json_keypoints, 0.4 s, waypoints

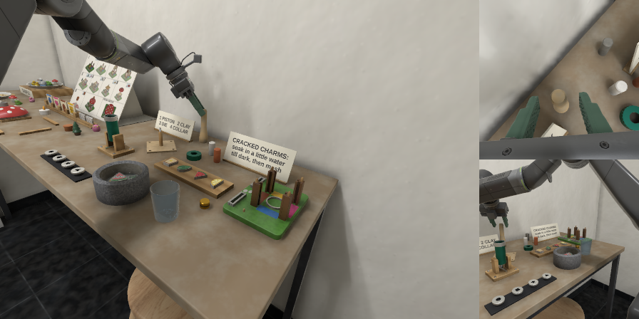R 776 217 921, 41 -41 -82, -71 -71 0, 50. Base. Camera 192 -328 1114, 77 48 -43, 56 -82 9
{"arm": {"points": [727.5, 265.6, 1019.2, 800.9, 241.4, 921.0, 751.2, 191.9, 921.1]}, "base": [0.0, 0.0, 0.000]}

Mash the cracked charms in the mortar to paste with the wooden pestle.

{"arm": {"points": [742.9, 250.1, 968.3, 816.0, 227.0, 869.6, 766.8, 177.0, 869.8]}, "base": [-0.2, 0.1, 0.000]}
